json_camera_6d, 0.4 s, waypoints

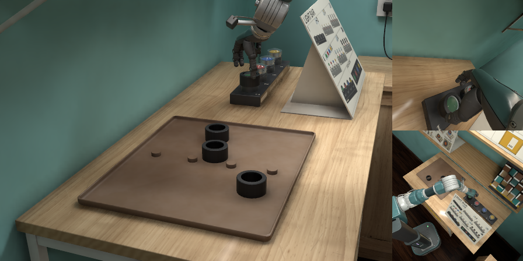R 142 -182 1427, -1 87 50, -33 -47 82, 80, tips 14 -5 124, 24 90 125, 6 90 125, -10 40 66, -21 39 60. Base. Camera 494, -3 -92 -39
{"arm": {"position": [0.142, -0.182, 1.427], "rotation": [-0.944, 0.159, -0.289, -0.330, -0.471, 0.818], "gripper": 0.080, "thumb": [0.014, -0.005, 0.124], "index": [0.024, 0.090, 0.125], "middle": [0.006, 0.090, 0.125], "ring": [-0.010, 0.040, 0.066], "little": [-0.021, 0.039, 0.060]}, "base": [0.000, 0.000, 0.000]}

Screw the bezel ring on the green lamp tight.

{"arm": {"position": [0.152, -0.180, 1.415], "rotation": [-0.922, 0.174, -0.346, -0.386, -0.355, 0.851], "gripper": 0.072, "thumb": [0.016, 0.003, 0.124], "index": [0.024, 0.090, 0.125], "middle": [0.006, 0.090, 0.125], "ring": [-0.010, 0.040, 0.066], "little": [-0.021, 0.039, 0.059]}, "base": [0.000, 0.000, 0.000]}
